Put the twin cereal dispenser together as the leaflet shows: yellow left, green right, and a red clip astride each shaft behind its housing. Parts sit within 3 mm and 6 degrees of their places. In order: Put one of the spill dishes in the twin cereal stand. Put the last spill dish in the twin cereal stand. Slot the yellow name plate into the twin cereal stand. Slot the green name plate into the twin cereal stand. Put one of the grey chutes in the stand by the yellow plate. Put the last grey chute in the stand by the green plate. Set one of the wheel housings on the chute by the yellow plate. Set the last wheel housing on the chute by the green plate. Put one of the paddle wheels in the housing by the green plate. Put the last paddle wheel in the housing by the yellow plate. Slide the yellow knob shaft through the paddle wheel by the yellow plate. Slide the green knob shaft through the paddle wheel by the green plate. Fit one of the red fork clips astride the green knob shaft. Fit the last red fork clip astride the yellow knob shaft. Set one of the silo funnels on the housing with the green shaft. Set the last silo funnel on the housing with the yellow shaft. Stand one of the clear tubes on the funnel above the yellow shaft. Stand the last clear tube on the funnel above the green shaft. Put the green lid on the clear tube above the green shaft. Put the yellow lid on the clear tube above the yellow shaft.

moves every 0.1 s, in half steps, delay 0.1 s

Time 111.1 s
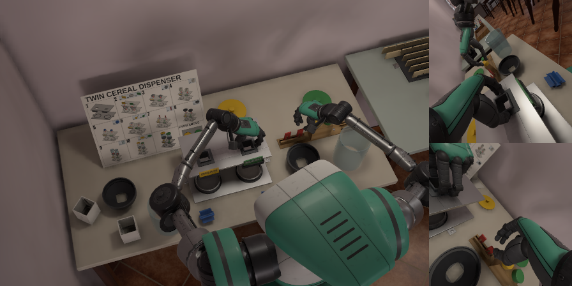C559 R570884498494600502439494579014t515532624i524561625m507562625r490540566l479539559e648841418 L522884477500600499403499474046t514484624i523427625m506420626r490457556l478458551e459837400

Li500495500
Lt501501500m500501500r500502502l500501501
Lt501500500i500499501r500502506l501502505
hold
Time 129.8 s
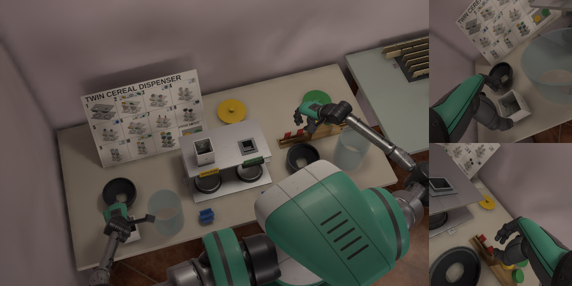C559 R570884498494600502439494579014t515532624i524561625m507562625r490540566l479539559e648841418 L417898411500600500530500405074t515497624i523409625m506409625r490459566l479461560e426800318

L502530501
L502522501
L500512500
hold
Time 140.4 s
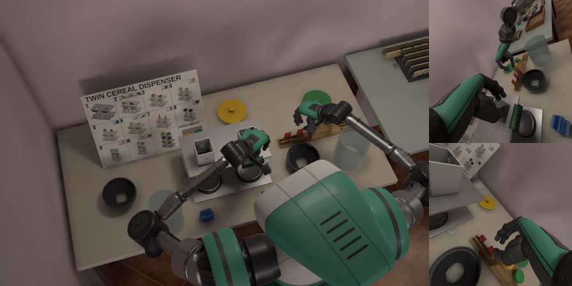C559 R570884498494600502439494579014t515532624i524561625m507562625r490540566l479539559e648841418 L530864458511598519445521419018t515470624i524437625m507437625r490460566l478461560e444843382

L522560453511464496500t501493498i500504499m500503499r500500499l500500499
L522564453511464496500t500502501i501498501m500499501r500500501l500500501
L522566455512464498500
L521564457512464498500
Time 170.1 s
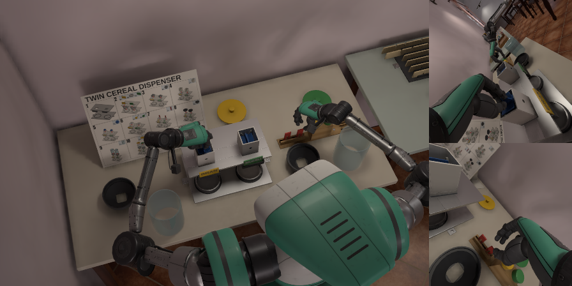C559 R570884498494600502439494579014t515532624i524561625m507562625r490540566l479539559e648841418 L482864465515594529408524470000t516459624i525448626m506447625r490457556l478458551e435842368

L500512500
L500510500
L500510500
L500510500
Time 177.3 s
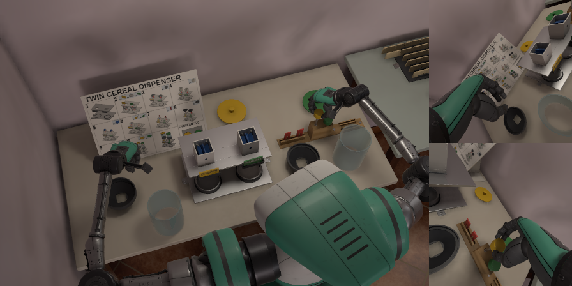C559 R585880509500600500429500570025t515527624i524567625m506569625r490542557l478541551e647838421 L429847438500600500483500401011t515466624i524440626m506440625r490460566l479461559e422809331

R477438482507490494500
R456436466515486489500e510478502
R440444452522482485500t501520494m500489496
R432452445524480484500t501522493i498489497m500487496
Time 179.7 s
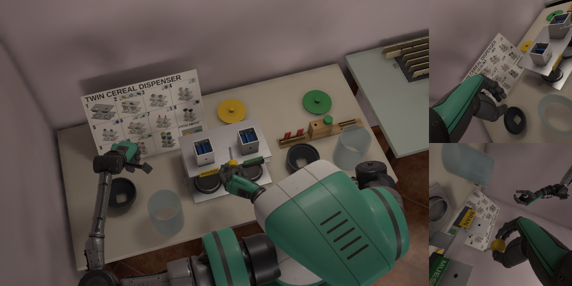C559 R505860439487524596401488489025t514527624i523566625m506569625r490543556l478541551e614855428 L429847438500600500483500401011t515466624i524440626m506440625r490460566l479461559e422809331

R447570460529482508500t502523492i499490497m500487495e471524481
R454570476527484509500t502526491i499488496m500486494e474518484
R468554499517488505500t502527490i498488496m500485494
R480536517510492502500
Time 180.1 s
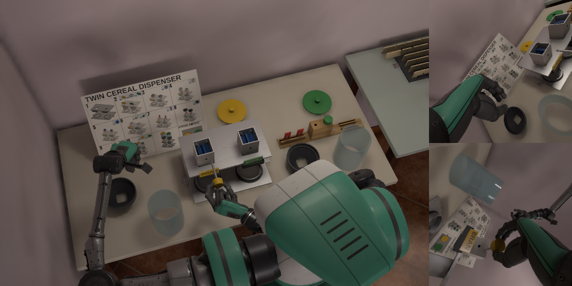C559 R493874432474502597404486475024t515528624i524566625m506569625r490543556l478541551e607861423 L429847438500600500483500401011t515466624i524440626m506440625r490460566l479461559e422809331

R490516518
Rt501519494i499492498m500489496
Rt501518495
hold
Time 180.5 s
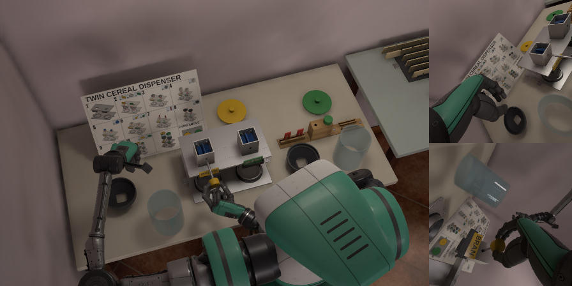C559 R491877434472500596405486472025t514527624i524566625m507569625r490543556l478541551e606861423 L429847438500600500483500401011t515466624i524440626m506440625r490460566l479461559e422809331

hold
R499500506
R498502510502500501500
R497502512
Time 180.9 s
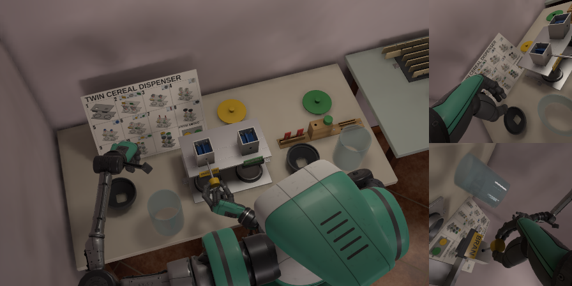C559 R491877435472500596405486472025t514527624i524566625m507568625r490543556l478541551e606861423 L429847438500600500483500401011t515466624i524440626m506440625r490460566l479461559e422809331

R498502510
R498500510
R497500512
R497500512
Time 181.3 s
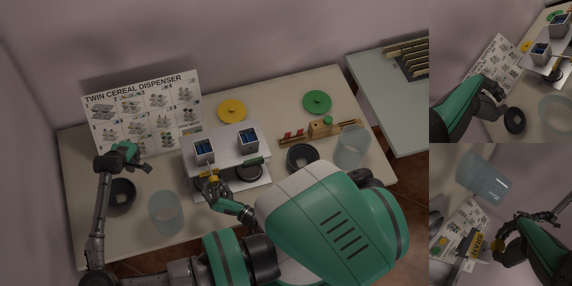C559 R491877437472499596405486472025t514527624i524566625m507568625r490543556l478541551e606860424 L429847438500600500483500401011t515466624i524440626m506440625r490460566l479461559e422809331

R498498510t502519494
R501498509
R501498507
hold
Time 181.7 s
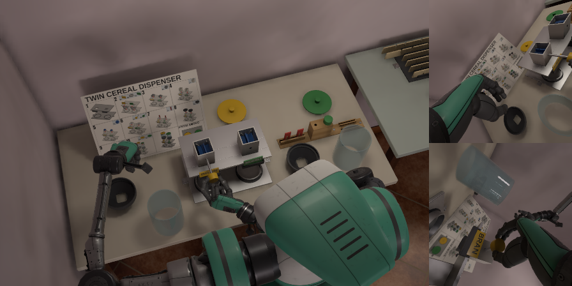C559 R490877439472499596405486472025t515527624i524566625m507569625r490543556l478541551e606860424 L429847438500600500483500401011t515466624i524440626m506440625r490460566l479461559e422809331

R498500504
R495500502
R493498501
R497498501
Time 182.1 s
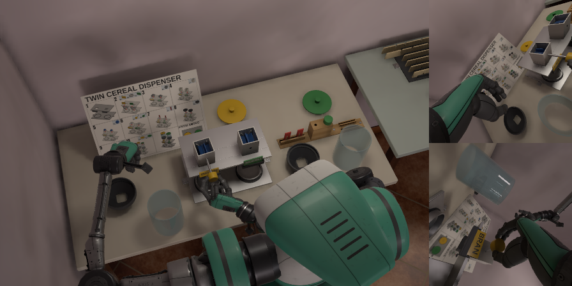C559 R489877440472499596405486472025t515527624i524566625m507569625r490543556l478541551e606860425 L429847438500600500483500401011t515466624i524440626m506440625r490460566l479461559e422809331

R501500503
R505500504
R504498506
R502498505
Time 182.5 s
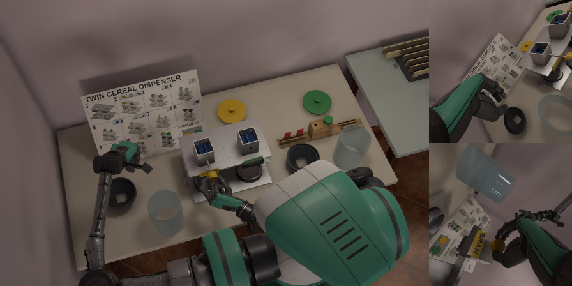C559 R490877441472499596405486472025t515527624i524566625m507569625r490543556l478541551e606860425 L429847438500600500483500401011t515466624i524440626m506440625r490460566l479461559e422809331

R498500504
R495500502
hold
R497498501
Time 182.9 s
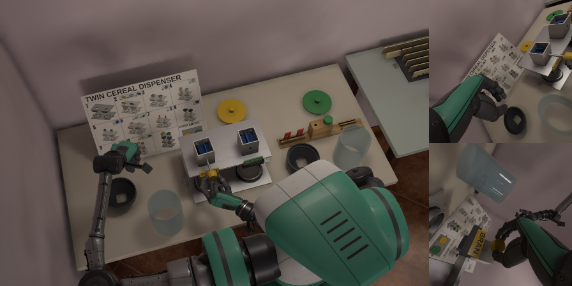C559 R489877441472499596405486472025t515527624i524566625m507569625r490543556l478541551e606860425 L429847438500600500483500401011t515466624i524440626m506440625r490460566l479461559e422809331

R501500503
R503500503
R505500504
R502498505
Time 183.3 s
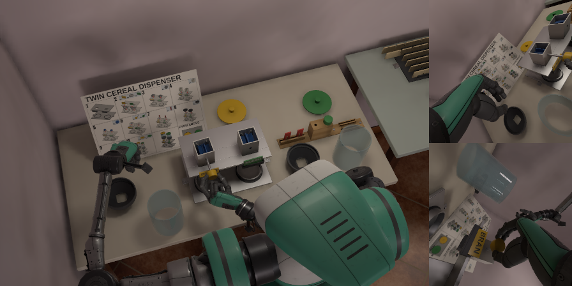C559 R489877442472499596405486472025t515527624i524566625m507569625r490543556l478541551e606859425 L429847438500600500483500401011t515466624i524440626m506440625r490460566l479461559e422809331

R499498508
R497500512e497492507
R497500512
R498500510
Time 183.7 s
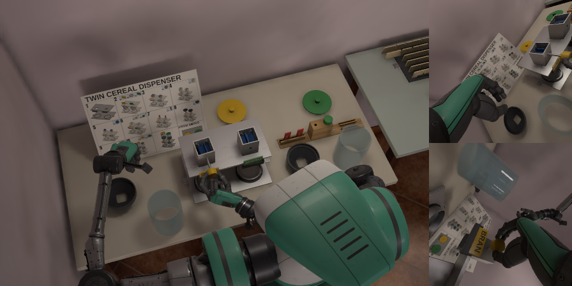C559 R489877444472499596405486472025t515527624i524566625m507569625r490543556l478541551e606859426 L429847438500600500483500401011t515466624i524440626m506440625r490460566l479461559e422809331

R498500510t503519494m499489496
R497500512
R497500512
R495498511
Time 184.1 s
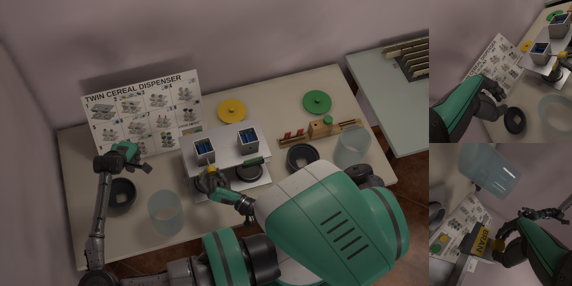C559 R488877446472499596405486472025t516527624i524566625m506568625r490543556l478541551e605858426 L429847438500600500483500401011t515466624i524440626m506440625r490460566l479461559e422809331

R496498509
R498500510
R497500512500498500500
R497500512
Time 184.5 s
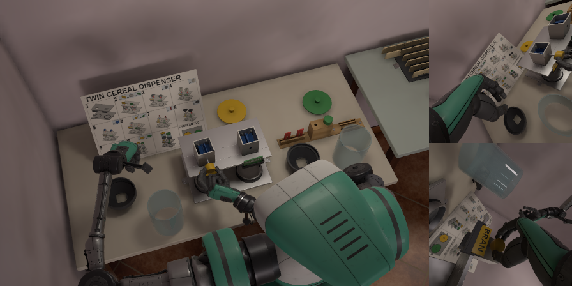C559 R488877449472499596405486472025t516527624i524566625m506568625r490543556l478541551e605857427 L429847438500600500483500401011t515466624i524440626m506440625r490460566l479461559e422809331

R497500512
R496498509t500519495
R496498509
R497500512
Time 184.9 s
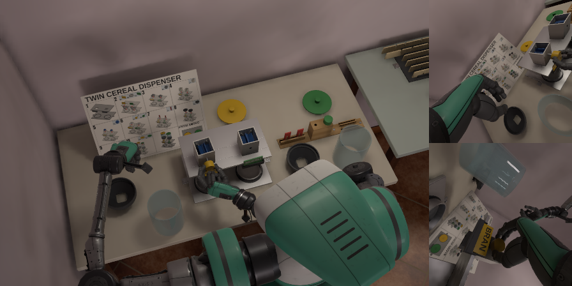C559 R487877451471499596405486471025t516527624i524566625m506568625r490543556l478541551e605857427 L429847438500600500483500401011t515466624i524440626m506440625r490460566l479461559e422809331

R498500510
R498498506
hold
hold
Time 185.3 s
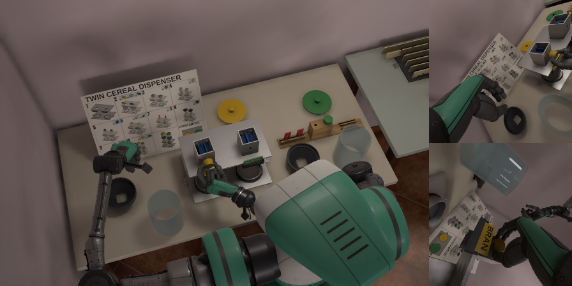C559 R486877453471499596405486471025t515527624i524566625m506568625r490543556l478541551e604856428 L429847438500600500483500401011t515466624i524440626m506440625r490460566l479461559e422809331

R501500498502500501500
R501496498
R498494499504500502500
hold
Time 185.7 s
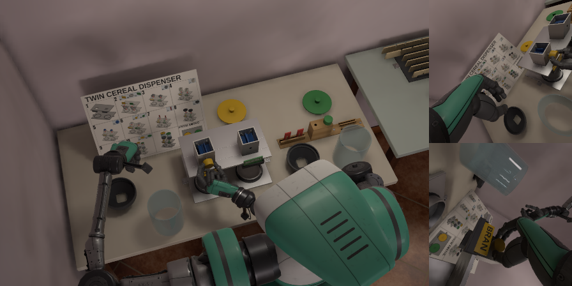C559 R486877453471498596405486471025t515527624i524566625m506568625r490543556l478541551e604856428 L429847438500600500483500401011t515466624i524440626m506440625r490460566l479461559e422809331

hold
R500502504496500498500
R499502508494498498500
R499502508502500501500
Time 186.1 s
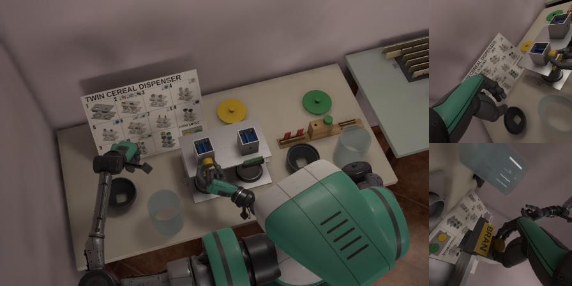C559 R486877453471499596405486471025t515527624i524566625m506568625r490543556l478541551e604856428 L429847438500600500483500401011t515466624i524440626m506440625r490460566l479461559e422809331

R500502504508500501500
R499502502500500500500
R500498500490500498500e501492507
R500498500498500499500
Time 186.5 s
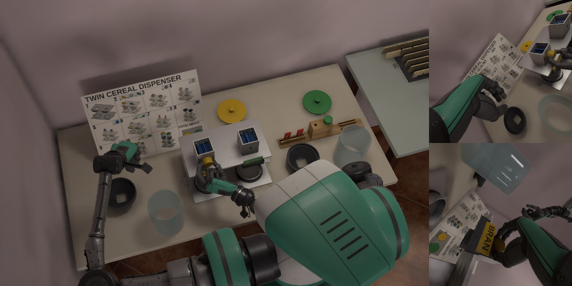C559 R486877454471498596405486471025t515527624i524566625m506568625r490543556l478541551e604856428 L429847438500600500483500401011t515466624i524440626m506440625r490460566l479461559e422809331

R499500502508500501500
R499500502502500501500
R500498500492500499500
R502498501496500498500
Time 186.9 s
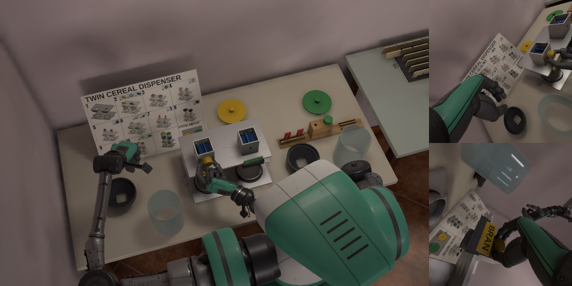C559 R485877455471498596405486471025t515527624i524566625m506568625r490543556l478541551e603856428 L429847438500600500483500401011t515466624i524440626m506440625r490460566l479461559e422809331

R501500503506500501500
R500502504
R498500504
R499496502
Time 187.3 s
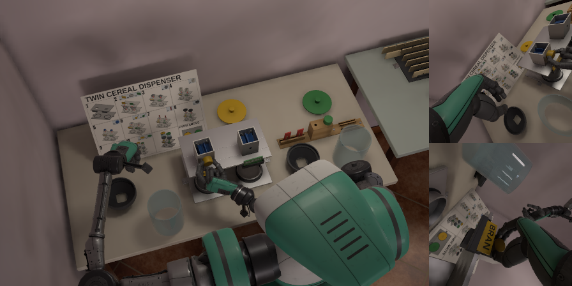C559 R485877455471497596405487471025t515527624i524566625m506568625r490543556l478541551e603856428 L429847438500600500483500401011t515466624i524440626m506440625r490460566l479461559e422809331

R499492502
hold
R498496499
R500498496
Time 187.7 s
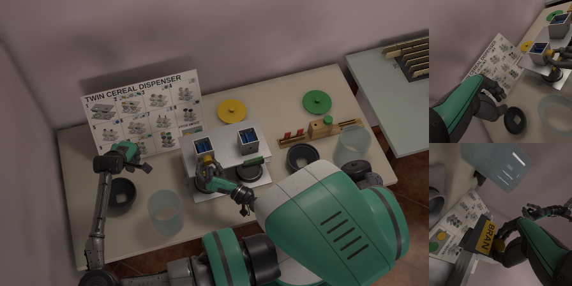C559 R485876455471497596405487471025t515527624i524566625m506568625r490543556l478541551e603856429 L429847438500600500483500401011t515466624i524440626m506440625r490460566l479461559e422809331

R501498494t500519494
R500500496502500501500
R501502498
R501504498
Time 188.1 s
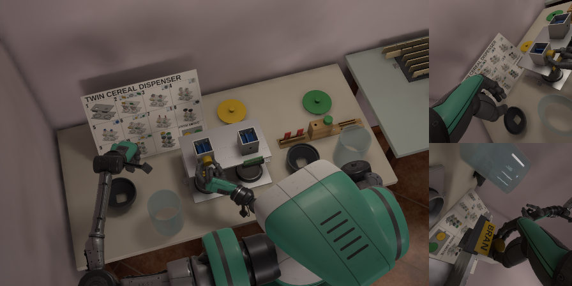C559 R485876455471496596405487471025t515527624i524566625m506568625r490543556l478541551e603856428 L429847438500600500483500401011t515466624i524440626m506440625r490460566l479461559e422809331

R500506500
hold
hold
R501500498
hold
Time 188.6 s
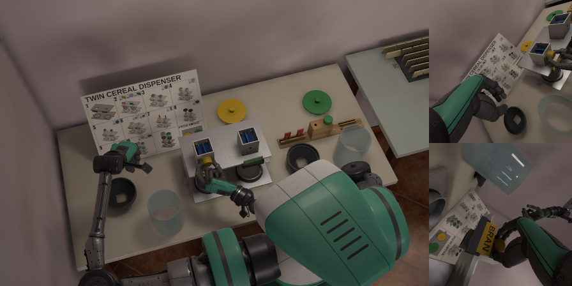C559 R485877455471496596405487471025t515527624i524566625m506568625r490543556l478541551e603856428 L429847438500600500483500401011t515466624i524440626m506440625r490460566l479461559e422809331

hold
hold
Rt500513496i499495498m500492497
Rt500504499i500498499m500498499
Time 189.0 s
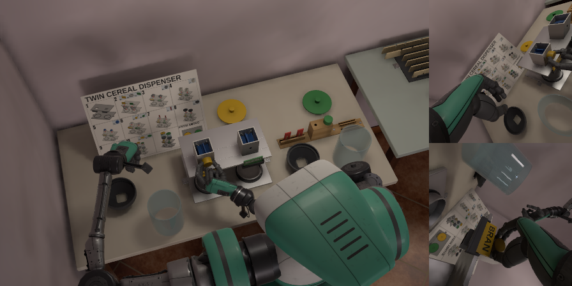C559 R485877454471496596405487471025t515527624i524566625m506568625r490543556l478541551e603856428 L429847438500600500483500401011t515466624i524440626m506440625r490460566l479461559e422809331

Rt500499500i500501500m500501500
Rt500499500i500502500m500501500
Rt500499500i500502500m500502500
Rt500498500i500503500m500502500
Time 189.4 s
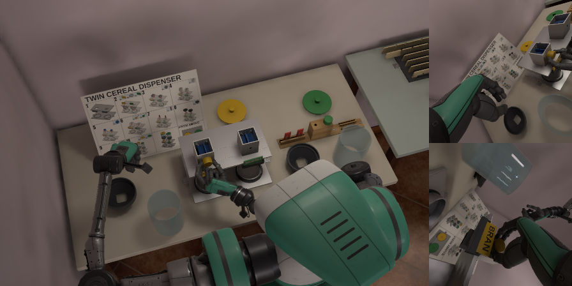C559 R485877454471496596405487471028t514525624i524568625m506570625r490543556l478541551e603856428 L429847438500600500483500401011t515466624i524440626m506440625r490460566l479461559e422809331

Rt500494500i500505500m500505500r500499502l500499501
Rm500504500r500498504l500499503
Ri500503500m500502500r500497505l501498506
Rt501499500r500499506
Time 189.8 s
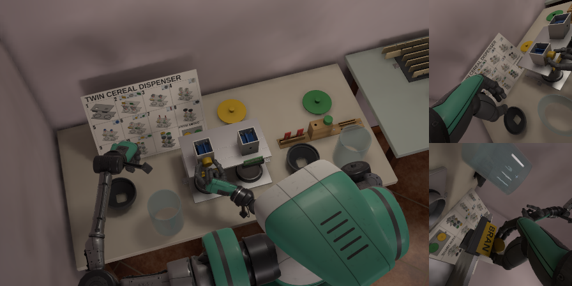C559 R485877454471496596405487471038t514520624i524572625m506574625r490542558l478541552e603856428 L429847438500600500483500401011t515466624i524440626m506440625r490460566l479461559e422809331

Rl500500503
Rr500501503l500500503
Rr500500502l500500502
Rr500500502
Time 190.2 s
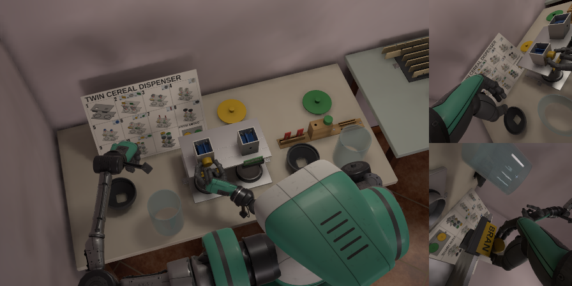C559 R485877454471496596405487471039t515519624i524573625m506575625r490541564l479539558e603856428 L429847438500600500483500401011t515466624i524440626m506440625r490460566l479461559e422809331

R502500496l500500501
R504498485r500499501
R507498473
R510496467
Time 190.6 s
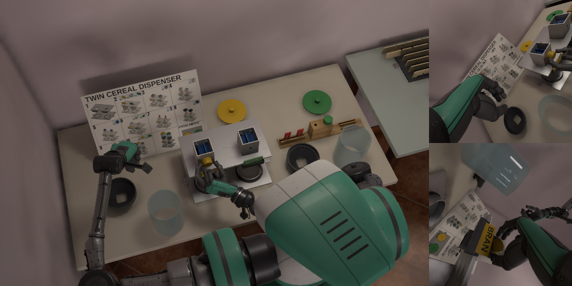C559 R486877452471496596405487471039t515519624i524573625m506575625r490540566l478539559e603857427 L429847438500600500483500401011t515466624i524440626m506440625r490460566l479461559e422809331

R513496464498500499500
R522492459494502499500e515504496
R535486459489506500500t500497500i499504500m500503500
R554480466479510498500
